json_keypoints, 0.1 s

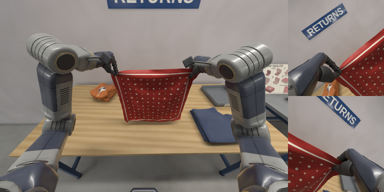R 527 -223 1245, 44 -1 -90, 89 -13 44, 0, tips 17 46 125, 26 52 126, 6 46 125, -10 43 56, -22 41 51. L 529 133 1262, 41 -16 -90, -88 19 -44, 0, tips 13 -42 124, 23 -43 123, 9 -54 127, -10 -43 56, -22 -42 51. Base. Head 0 40. Camera 119 0 1466, 76 0 -65, 0 -100 0
{"right": {"points": [474.0, -221.7, 1353.0, 518.0, -222.0, 1240.9, 535.7, -224.5, 1249.7], "thumb": [17.0, 45.6, 124.8], "index": [25.8, 51.8, 126.2], "middle": [6.1, 45.9, 124.6], "ring": [-10.0, 43.3, 55.7], "little": [-21.7, 41.5, 50.7]}, "left": {"points": [479.1, 152.1, 1369.3, 520.1, 134.6, 1257.5, 537.7, 130.9, 1266.3], "thumb": [13.0, -41.9, 124.1], "index": [23.4, -42.9, 123.1], "middle": [9.0, -53.6, 126.6], "ring": [-10.0, -43.0, 55.9], "little": [-22.0, -42.0, 50.6]}, "base": [0.0, 0.0, 0.000], "head": [-0.001, 0.701]}

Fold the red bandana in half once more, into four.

{"right": {"thumb": [21.2, 87.1, 99.6], "index": [16.3, 27.3, 113.8], "middle": [3.1, 28.3, 112.2], "ring": [-10.4, 42.9, 55.7], "little": [-21.2, 41.3, 50.9]}, "left": {"points": [478.9, 152.1, 1369.4, 520.0, 134.6, 1257.6, 537.5, 130.9, 1266.4], "thumb": [17.3, -61.6, 116.1], "index": [20.1, -38.1, 120.5], "middle": [5.7, -41.1, 120.0], "ring": [-10.5, -43.4, 56.0], "little": [-21.5, -41.7, 50.1]}}
